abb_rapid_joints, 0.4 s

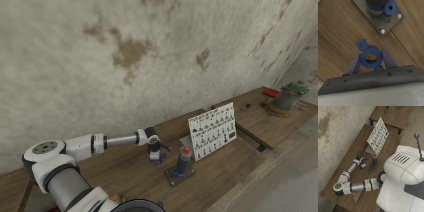R joints -39 91 110 130 98 65 28, 538 -179 77, -9 -15 -99, -87 49 0, 57. Torso joints 671. Base. Camera 248 -38 735, 71 -35 -61, -44 -90 0
MoveAbsJ [-38.5,91.0,110.4,130.2,97.7,65.3,28.0], vmax, fine, tool0;
g_MoveTo 57.4;
Set_torso [670.7];
Set_base [0.0,0.0,0.0];

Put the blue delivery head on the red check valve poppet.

MoveAbsJ [-42.2,98.7,94.4,136.9,83.5,71.6,22.0], vmax, fine, tool0;
g_MoveTo 47.4;
Set_base [-0.1,-0.1,0.0];
